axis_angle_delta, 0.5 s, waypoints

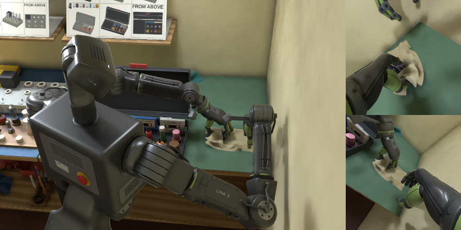R 487 -278 939, 1 0 -100, 84 54 1, 47, tips 14 16 125, 21 78 126, 4 78 126, -13 79 122, -28 81 110. L 543 -124 834, 0 -2 -100, -45 89 -2, 35, tips 16 -25 123, 21 -74 125, 4 -76 124, -13 -73 122, -27 -75 110. Base. Camera -544 -718 1953, 62 46 -63, 57 -82 -4

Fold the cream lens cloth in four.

right position: 0.0 0.0 0.0; thumb: 0.0 0.0 0.0; index: 0.0 0.0 0.0; middle: 0.0 0.0 0.0; ring: 0.0 -0.1 0.0; little: 0.0 0.0 0.0
left position: 0.2 -0.4 -0.2; rotation: -0.91 -0.40 -0.09 0.2; gripper: 2.5; thumb: 0.0 -0.5 0.0; index: 0.0 0.6 0.0; middle: 0.0 0.6 0.0; ring: 0.0 0.7 0.0; little: 0.0 0.7 0.0
